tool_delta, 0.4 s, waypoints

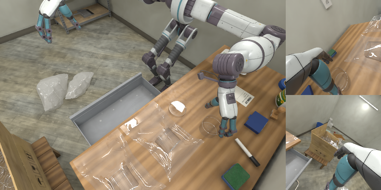R -352 402 631, 0 100 0, -75 0 -67, 119, tips 21 -14 152, 30 130 154, 6 130 155. L 328 624 315, 0 100 1, -23 -1 97, 119, tips 21 14 152, 30 -130 154, 6 -130 154. Camera 1544, 1 81 58, 100 -1 0

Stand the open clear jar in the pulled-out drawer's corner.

R500500500 L495497548500500501500m500501500
